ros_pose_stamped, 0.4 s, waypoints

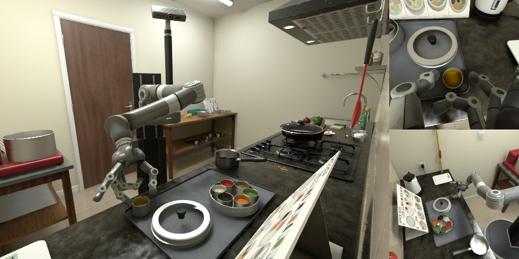R 705 -144 76, 69 17 -70, 27 -96 2, 68, tips 0 -47 176, 30 126 155, 0 45 178, -30 -25 119. Camera 1299 -173 419, -91 35 -22, 36 93 0
pose: {position: {x: 0.7052, y: -0.1439, z: 0.0757}, orientation: {x: -0.914, y: -0.130, z: -0.383, w: 0.041}}
gripper: {position: 0.0684}
thumb: {thumb_x: 0.0000, thumb_y: -0.0467, thumb_z: 0.1758}
index: {index_x: 0.0303, index_y: 0.1259, index_z: 0.1553}
middle: {middle_x: 0.0000, middle_y: 0.0450, middle_z: 0.1784}
ring: {ring_x: -0.0303, ring_y: -0.0252, ring_z: 0.1190}

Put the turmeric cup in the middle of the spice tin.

pose: {position: {x: 0.7052, y: -0.1434, z: 0.0487}, orientation: {x: -0.914, y: -0.130, z: -0.383, w: 0.040}}
gripper: {position: 0.0680}
thumb: {thumb_x: 0.0000, thumb_y: -0.0470, thumb_z: 0.1759}
middle: {middle_x: 0.0000, middle_y: 0.0453, middle_z: 0.1784}
ring: {ring_x: -0.0303, ring_y: -0.0248, ring_z: 0.1186}
